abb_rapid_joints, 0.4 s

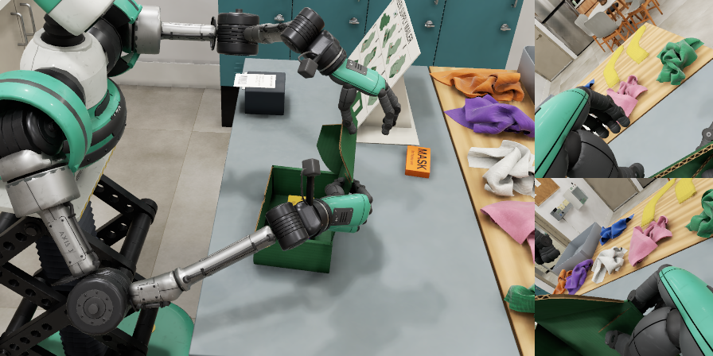R joints 33 29 -17 99 74 -48 50, 593 -73 988, 4 97 -25, 99 -7 -12, 3, tips 18 29 123, 21 47 124, 5 47 125, -12 47 120, -27 49 109. L joints 91 15 -63 86 41 -88 53, 616 -19 1087, 17 -2 -99, -98 9 -17, 46, tips 15 -18 124, 21 -79 126, 4 -79 126, -13 -80 122, -27 -82 109. Torso joints 234. Base. Camera 499 -1046 1719, -5 80 -60, 100 8 2
T_ROB_R: MoveAbsJ [32.8,28.6,-17.3,98.7,74.3,-47.6,50.4], vmax, fine, tool0;
T_ROB_R: g_MoveTo 3.1;
T_ROB_R: Set_thumb [18.3,29.1,123.1];
T_ROB_R: Set_index [20.6,47.4,124.4];
T_ROB_R: Set_middle [5.4,47.1,124.8];
T_ROB_R: Set_ring [-11.7,46.9,120.4];
T_ROB_R: Set_little [-27.5,49.1,109.1];
T_ROB_L: MoveAbsJ [90.5,15.3,-62.6,85.5,40.7,-87.8,52.9], vmax, fine, tool0;
T_ROB_L: g_MoveTo 45.7;
T_ROB_L: Set_thumb [15.0,-18.5,124.2];
T_ROB_L: Set_index [20.8,-79.2,125.7];
T_ROB_L: Set_middle [4.4,-79.1,125.6];
T_ROB_L: Set_ring [-12.7,-80.1,121.9];
T_ROB_L: Set_little [-27.3,-81.7,109.0];
Set_torso [234.2];
Set_base [0.0,0.0,0.0];

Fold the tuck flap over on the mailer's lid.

T_ROB_R: MoveAbsJ [32.7,28.4,-17.7,97.5,74.0,-47.7,49.9], vmax, fine, tool0;
T_ROB_R: g_MoveTo 0.0;
T_ROB_R: Set_thumb [20.2,67.9,104.0];
T_ROB_R: Set_index [18.6,27.4,113.4];
T_ROB_R: Set_middle [4.9,35.3,117.7];
T_ROB_R: Set_ring [-11.3,44.2,119.0];
T_ROB_R: Set_little [-27.5,49.2,109.1];
T_ROB_L: MoveAbsJ [87.3,18.9,-64.2,94.5,40.7,-90.1,57.8], vmax, fine, tool0;
T_ROB_L: g_MoveTo 53.5;
T_ROB_L: Set_thumb [15.0,-9.6,124.5];
T_ROB_L: Set_index [20.9,-79.0,125.7];
T_ROB_L: Set_middle [4.3,-79.6,125.5];
T_ROB_L: Set_ring [-12.7,-79.7,121.9];
T_ROB_L: Set_little [-27.4,-82.4,109.0];
Set_base [0.1,0.1,0.0];
